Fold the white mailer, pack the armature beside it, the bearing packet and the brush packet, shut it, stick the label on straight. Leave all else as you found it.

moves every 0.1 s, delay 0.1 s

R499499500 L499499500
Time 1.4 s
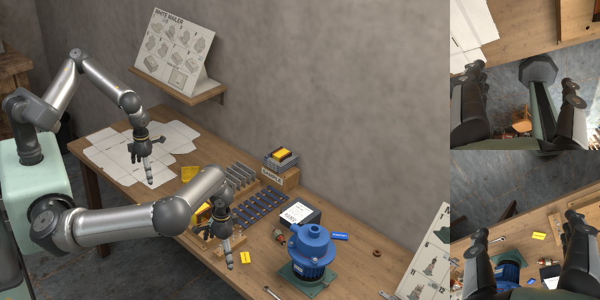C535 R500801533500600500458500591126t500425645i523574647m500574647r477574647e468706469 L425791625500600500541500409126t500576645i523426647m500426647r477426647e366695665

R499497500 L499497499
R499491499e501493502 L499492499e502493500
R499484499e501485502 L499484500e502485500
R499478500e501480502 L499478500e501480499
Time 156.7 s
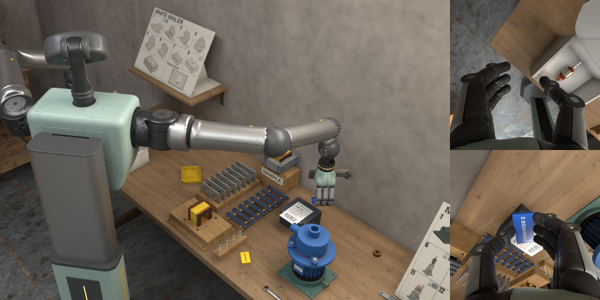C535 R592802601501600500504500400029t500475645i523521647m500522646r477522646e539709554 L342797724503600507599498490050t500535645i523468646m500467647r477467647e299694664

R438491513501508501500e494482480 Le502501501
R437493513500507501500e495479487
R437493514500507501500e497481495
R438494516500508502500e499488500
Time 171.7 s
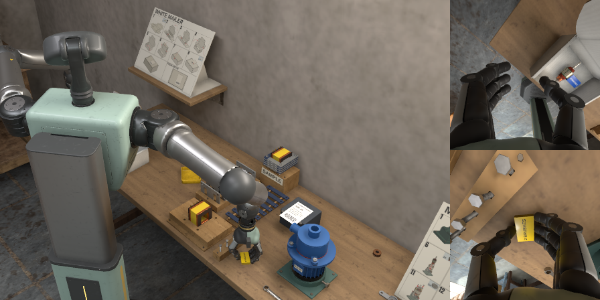C535 R523835557500600500599500511029t500476644i523523646m500523646r477523646e511711504 L342797724503600506599498490050t500535645i523468646m500467647r477467647e300695664

R499494499
R499487499m500494498r500494498e496495495
R499482499i500494498
R499480499
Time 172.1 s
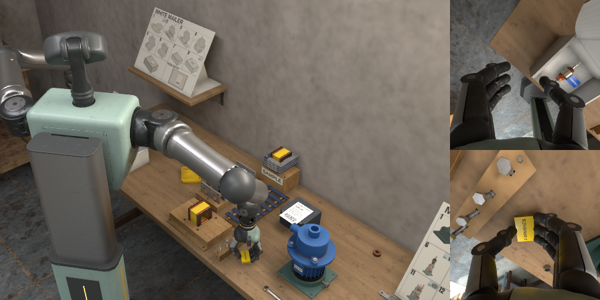C535 R523832557500600500599500511028t500477645i523522646m500522647r477522647e510709503 L342797724503600507599498490050t500535645i523468646m500467647r477467647e300695664

R499482499
R499490500
R500497499
hold
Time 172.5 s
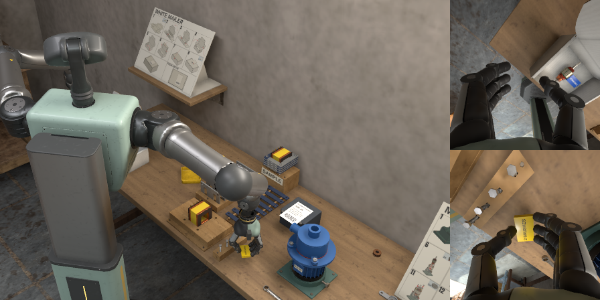C535 R523826557500600500599500511028t500476645i523522646m500522646r477522646e508705501 L342797724503600507599498490050t500535645i523468646m500467647r477467647e299695664

hold
R502487511499496502500 L499495492500503499500
R504474524497491504500 L499490485501507499500
R503466531495487507500e530493528 L498488484501508499500
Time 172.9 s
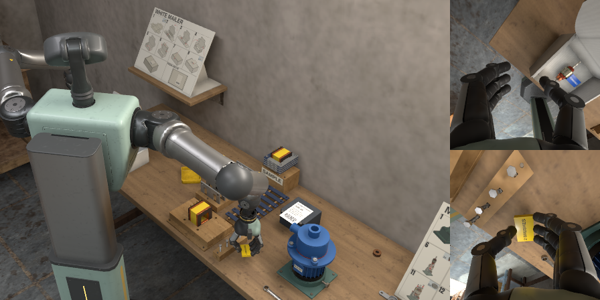C535 R523823559499600500599501513028t500476645i523522646m500522646r477522646e509704503 L342796723503600506599498488050t500535645i523468646m500467647r477467647e298694664

R501463532494485509500 L499490486500507499500
R499465529494484509500e530489535 L499494491500504499500
R496472523495485509500e526486537 L499497496
R495483514497491506500e516490524
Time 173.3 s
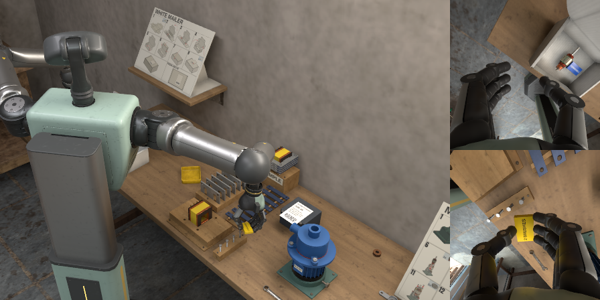C535 R524808572489599490593514534028t500476645i523522646m500522646r477522646e522700516 L342792717505600507598497478050t500535645i523468646m500467647r477467647e293691660

R497494504499497502500
hold
hold
hold
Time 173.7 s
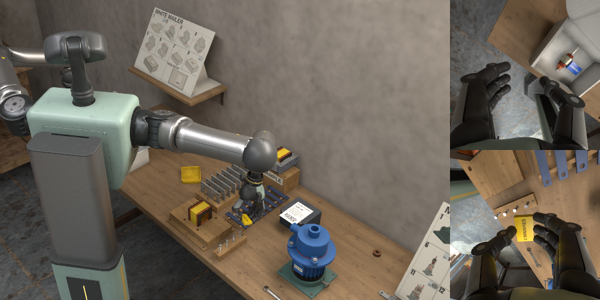C535 R522804576485598486589520541028t500476645i523522646m500522646r477522646e525698522 L342792717505600507598496478050t500535645i523468646m500467647r477467647e293691660

hold
L499500500
R499500500 L498500500
hold
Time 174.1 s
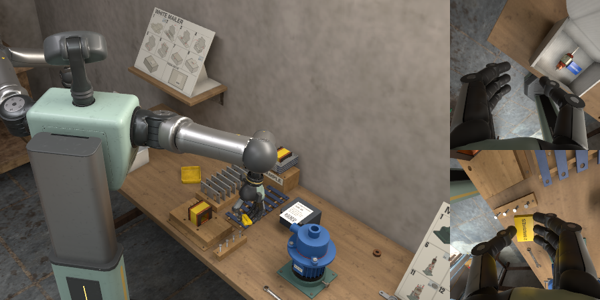C535 R522804576485598486589520541028t500476645i523522646m500522646r477522646e525698522 L342792717505600507598496478050t500535645i523468646m500467647r477467647e293691660

hold
hold
B500502498
B501508493
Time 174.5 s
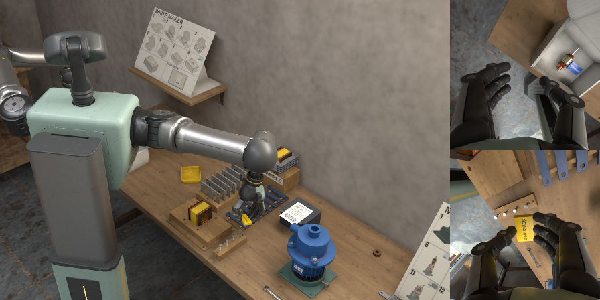C535 R522804576485598486589520541028t500476645i523522646m500522646r477522646e526698522 L342792717505600507598496478050t500535645i523468646m500467647r477467647e293691660

R499499499 B502517487
B502527480
B503535473
B504543466
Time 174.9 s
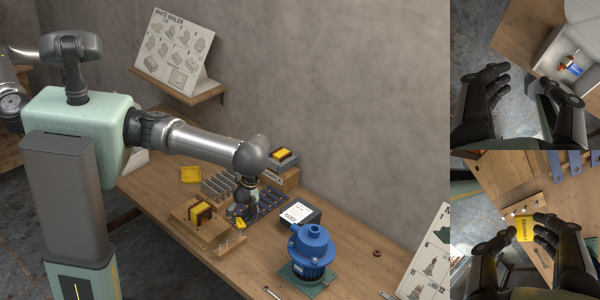C535 R515805571484598487591520536028t500476645i523522646m500522646r477522646e517698519 L342792722505600507596497473050t500535645i523468646m500467647r477467647e290691665

B505549461
B506556456
B508561452
B508564449
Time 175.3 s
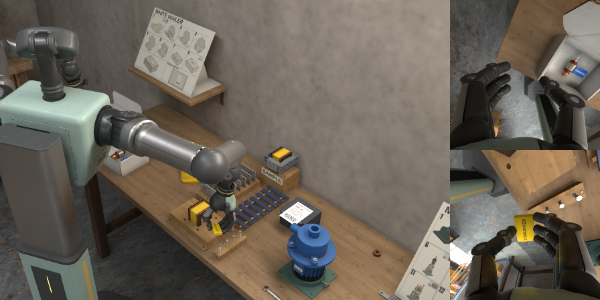C535 R493805562482598489595520525028t500476645i523522646m500522646r477522646e491698510 L340792733506600506592497462050t500535645i523468646m500467647r477467647e282691682

B508566448
B508568447
L500499499 B509569446
B508567446
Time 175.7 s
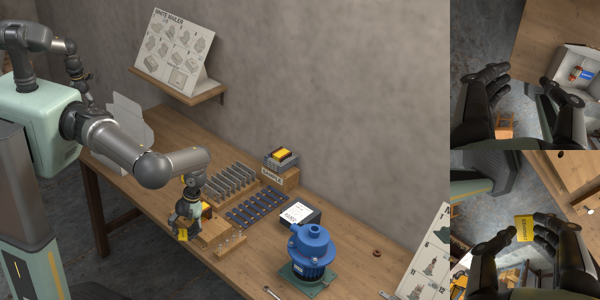C535 R464804555481598492598520509028t500476645i523522646m500522646r477522646e454698504 L340792748507600505585496447050t500535645i523468646m500467647r477467647e275691707

B508564449
B507562451
B506555456
B506550461
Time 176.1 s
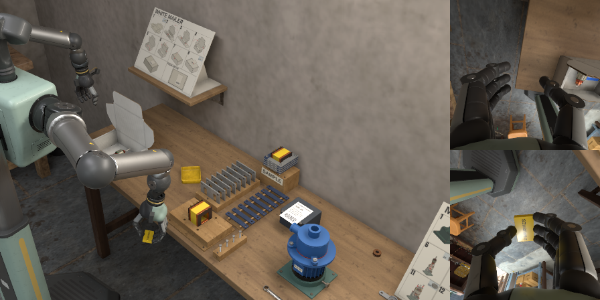C535 R435804552480598495598520494028t500476645i523522646m500522646r477522646e417698503 L342792763508600504576496435050t500535645i523468646m500467647r477467647e273691732

B505542467
B503536472
B502527479
B502518485
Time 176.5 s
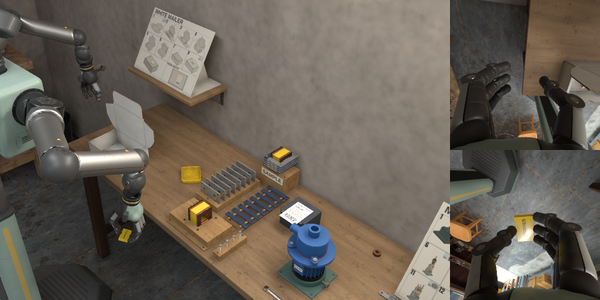C535 R417804554480598497597519484028t500476645i523522646m500522646r477522646e392698506 L345792772508600503569496428050t500535645i523468646m500467647r477467647e273691749

B501509492
hold
hold
hold
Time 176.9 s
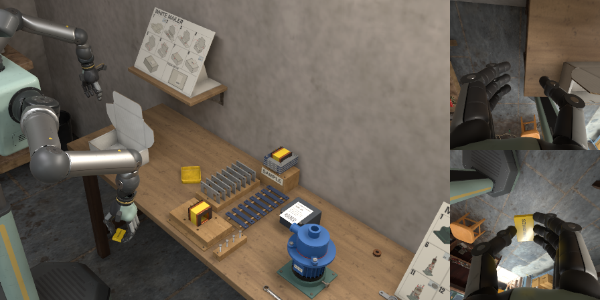C535 R413804553480598498596519482028t500476645i523522646m500522646r477522646e385698508 L346792773508600503568496426050t500535645i523468646m500467647r477467647e273691754

hold
hold
hold
hold
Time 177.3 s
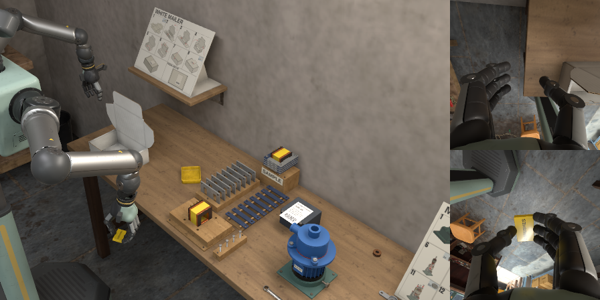C535 R413804553480598498596520482028t500476645i523522646m500522646r477522646e385698507 L346792773508600503568496426050t500535645i523468646m500467647r477467647e273691754

hold
R499500502
R501500516503498501500e514496506
R503501532506495502500e525499512
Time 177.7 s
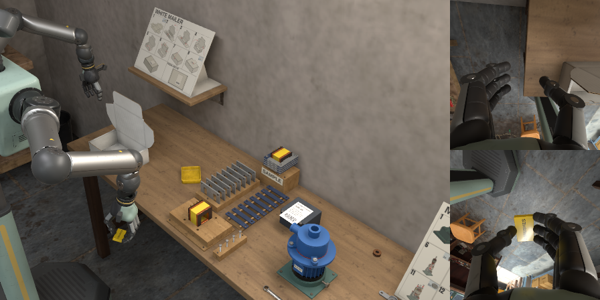C535 R413805554479598498596520483028t500476645i523522646m500522646r477522646e386698508 L346792773508600503568496426050t500535645i523468646m500467647r477467647e273691754

R504502545507493503500e532508515
R505503553509492504500e534517517
R505503559510491504500
R504502559510490503500
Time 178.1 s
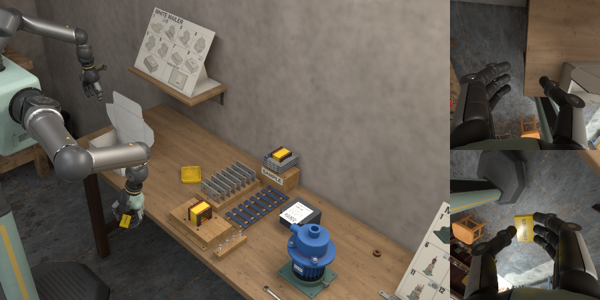C535 R415806576474596507596527497028t500476645i523522646m500522646r477522646e398701514 L346792773508600503568496426050t500535645i523468646m500467647r477467647e273691754

R501501560509489502500
R499500560507488500500
R496498561506487498500
R493497561506486497500
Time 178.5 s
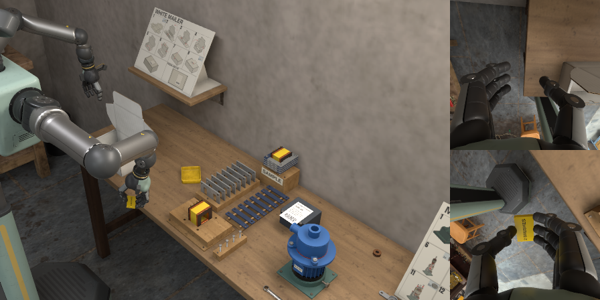C535 R415806603470594513594528517028t500476645i523522646m500522646r477522646e414708527 L346792773508600503568496426050t500535645i523468646m500467647r477467647e273691754

R492496561506485496500
R491496562505484496500
R491496560504484496500e530510557
R491496560505485495500
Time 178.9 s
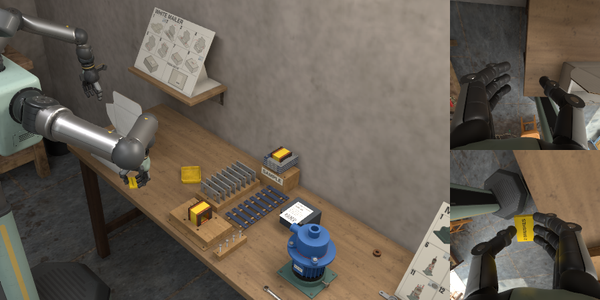C535 R412805630471595514589521541028t500476645i523522646m500522646r477522646e429715546 L346792773508600503568496426050t500535645i523468646m500467647r477467647e273691754

R492496561505485495500
R490497561504484496500
R488497559503486495500
R485498558503488495500e505504565
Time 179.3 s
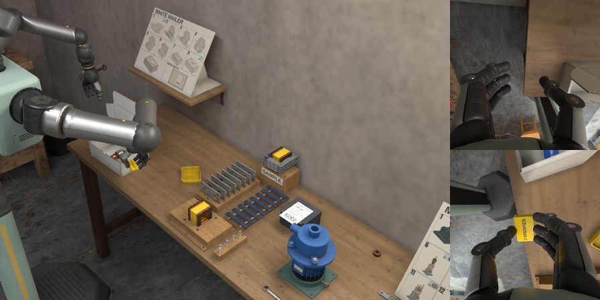C535 R408804657474596513578513562028t500476645i523522646m500522646r477522646e438718573 L346792773508600503568496426050t500535645i523468646m500467647r477467647e273691754

R478500556502491495500e500502566
R472503553501494494500e494503567
R467505550500496493500e488504567
R464506548499498492500e481504569
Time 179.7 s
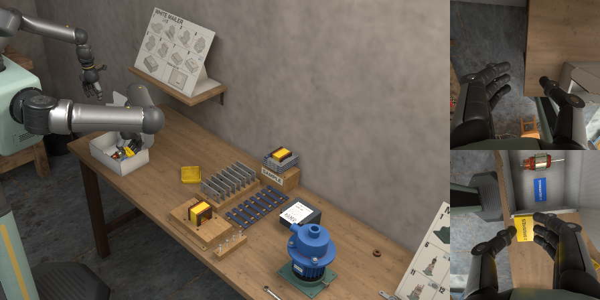C535 R397805681480597512570506571028t500476645i523522646m500522646r477522646e437720602 L346792773508600503568496426050t500535645i523468646m500467647r477467647e273691754

R462507548499499492500e474503570
R463507548499499493500
R463507547499499493500
R465506543499500493500
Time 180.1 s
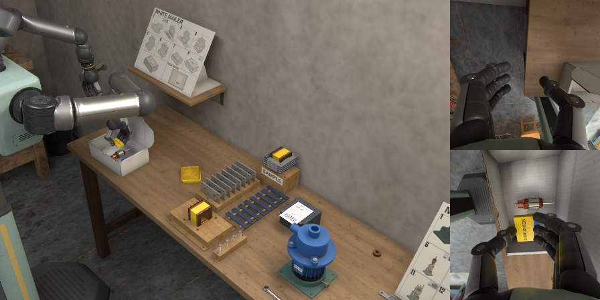C535 R381808703491599509569500573028t500476645i523522646m500522646r477522646e426721632 L346792773508600503568496426050t500535645i523468646m500467647r477467647e273691754

R469505538499500494500
R476503530500499496500t500511496i500496499m500496499r500496499
R487501516501499498500
R496500503501500499500
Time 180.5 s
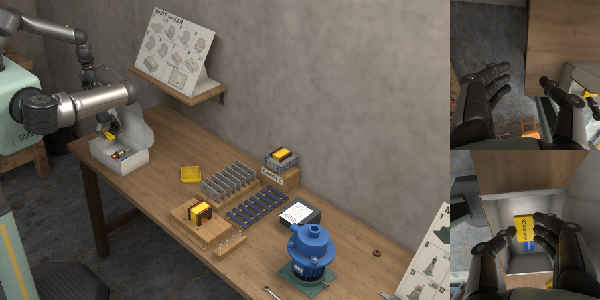C535 R369811717498600507568497573028t500476645i523522646m500522646r477522646e409722652 L346792773509600503568496426050t500535645i523468646m500467647r477467647e273691754

hold
hold
R500499499
hold
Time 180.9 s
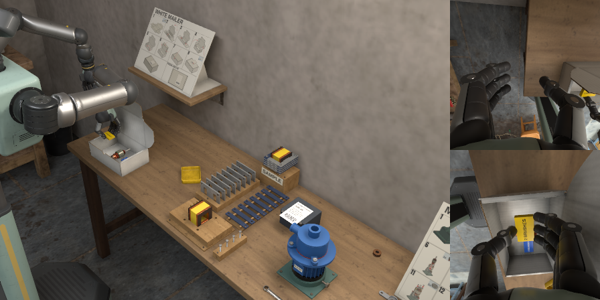C535 R368811718499600508568495573028t500477644i523522646m500522646r477522646e407722654 L346792773508600503568496426050t500535645i523468646m500467647r477467647e273691754

R500506499499500500500
R501520498498500500500e491506507
R501531497497500499500e487512508
R502534498496500499500
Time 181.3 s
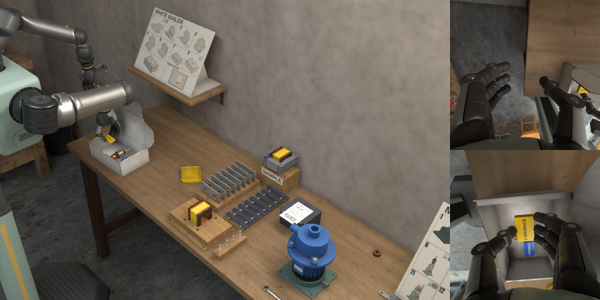C535 R368815719499600506568497573028t500477644i523522646m500522646r477522646e406723655 L346792773509600503568496426050t500535645i523468646m500467647r477467647e273691754

R501533499497500499500
R500528499498500499500
R500522498
R500515498
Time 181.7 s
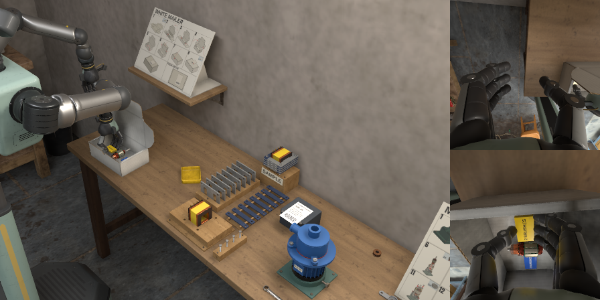C535 R368831719500600500568500573028t500477644i523522646m500522646r477522646e399731657 L346792773508600503568496426050t500535645i523468646m500467647r477467647e273691754

R500508498
hold
R500502498
hold
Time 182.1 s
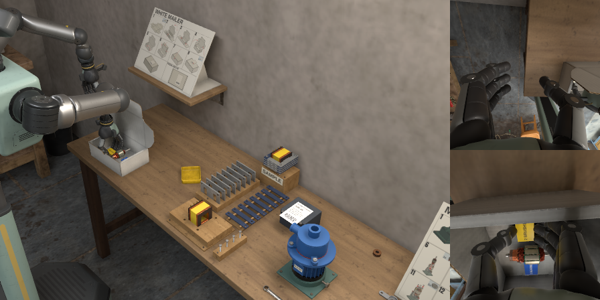C535 R369834718500600501568499573028t500477644i523522646m500522646r477522646e398733657 L346792773509600503568496426050t500535645i523468646m500467647r477467647e273691754

hold
R500500498t500505499i500497500m500497500r500497500
Rt500500501i500499500m500499500r500499500
R500499499t500499500i500501500m500501500r500501500
hold
Rt500499500i500501500m500501500r500501500
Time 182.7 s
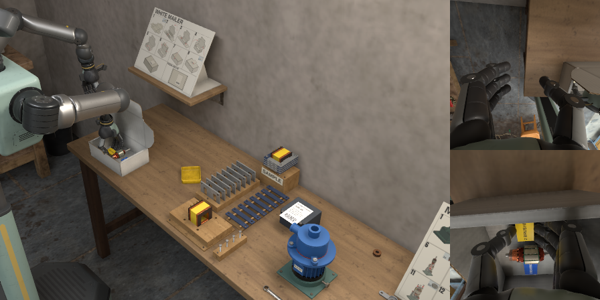C535 R369834719500600500568499573030t500476645i523523646m500523647r477523647e398733657 L346792773508600503568496426050t500535645i523468646m500467647r477467647e273691754

R499499498t500499500i500502500m500502500r500502500
R499494498t500495500i500506500m500506500r500506500
R500487498t500491500i500509500m500508500r500508500
R501479499t500492500i500506500m500506500r500506500
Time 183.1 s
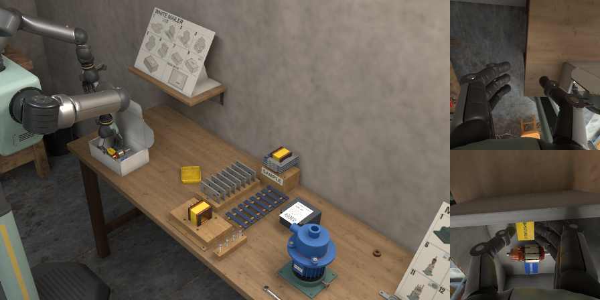C535 R368832718500600500568499573036t500473645i523527646m500527647r477527647e398733657 L346792773509600503568496426050t500535645i523468646m500467647r477467647e273691754

R500471499t500495500
R500465498e506479502
R500460499e506471503
R500463499e504470503
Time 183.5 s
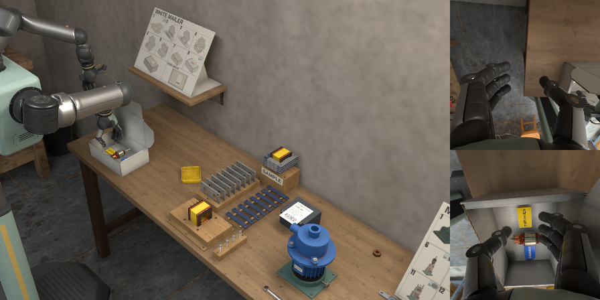C535 R369819719500600501568499573046t500467645i523531646m500531647r477531647e401726657 L346792773508600503568496426050t500535645i523468646m500467647r477467647e273691754

R500469498e502472503
R500483498e500483502
R500494499
hold
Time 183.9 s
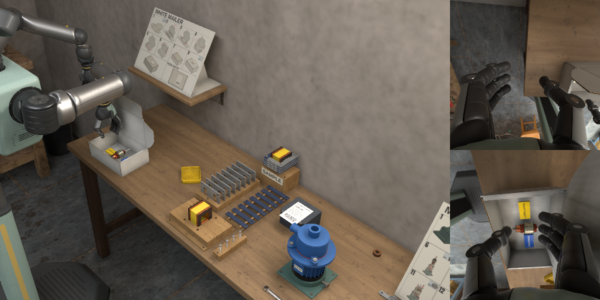C535 R368809718501600501568499573046t500467645i523531646m500531647r477531647e403715658 L346792773508600503568496426050t500535645i523468646m500467647r477467647e273691754

hold
hold
hold
R500499497
R500499496
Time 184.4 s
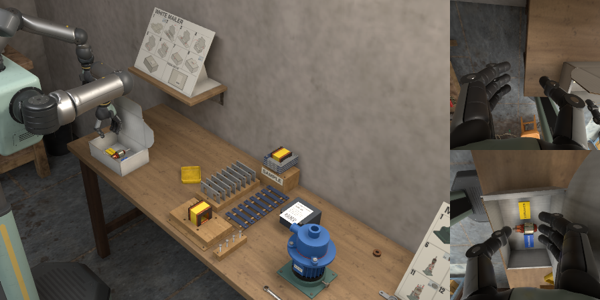C535 R368809718500600500568500573046t500467645i523531646m500531647r477531647e403715658 L346792773508600503568496426050t500535645i523468646m500467647r477467647e273691754

hold
hold
hold
R504492492501491502500t500497500i500503500m500503500r500503500e508486496 L502497495499491499500t500503500i500496500m500497500r500497500
R508485484502482503500t500493500i500507500m500507500r500507500e519478487 L505495491498480498500t500505500i500494500m500495500r500495500
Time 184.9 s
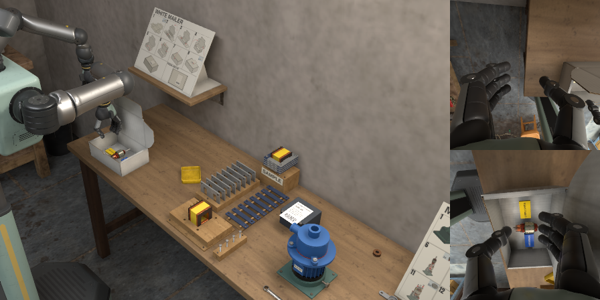C535 R369809718500600500568500573046t500467645i523531646m500531647r477531647e404715658 L346792773509600503568496426050t500535645i523468646m500467647r477467647e273691754

R512479477503475503500e526477479 L508494487497473497500
R513476473503470504500 L509494485496469497500
R514474473504469504500 L509493485495467497500
R515476472504468503500 L509494484494465497500
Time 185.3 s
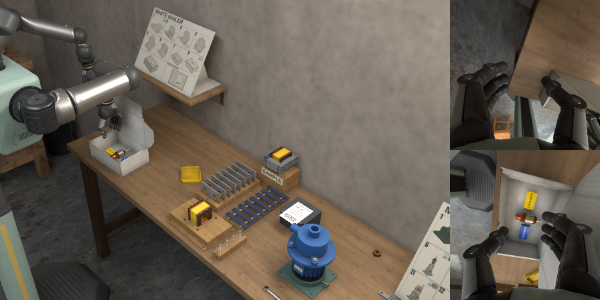C535 R373801710495600503538499592058t500462645i523537646m500537647r477537647e414705649 L349790769512599502590490457058t500539645i523462646m500463647r477463647e272692754

R518477474505467502500 L509492485494465497500
R522480477506467500500 L509493485494465497500
R527485480508468498500e518483465 L509493484493465497500
R531488482509468496500 L509493484492465497500
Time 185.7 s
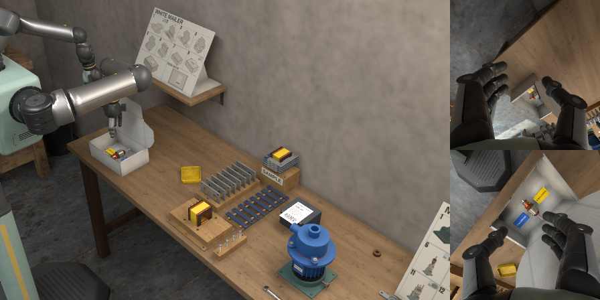C535 R381791699491599508490491599059t500461645i523538646m500538647r477538647e425697634 L353787763516599500598484509059t500539645i523462646m500462647r477463647e271695755

R534490483509468494500 L510492485492465497500
R535491484509468493500 L510492484492465498500e504502500
R534492487509469493500e512499463 L509493484492465498500e503502501
R533491490509469492500 L510493485491465498500e504503500
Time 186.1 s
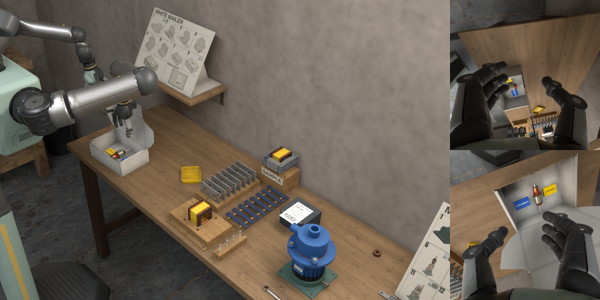C535 R396787693492598518444481580059t500461645i523538646m500538647r477538647e433692617 L358784756521598498579485560059t500539645i523462646m500462647r477463647e270698755

R532491494508468491500 L509494485490465498500
R529490499506468491500 L509493485490466498500
R526490503505468491500 L508493486490466498500
R523491505504470492500 L508494487490468499500
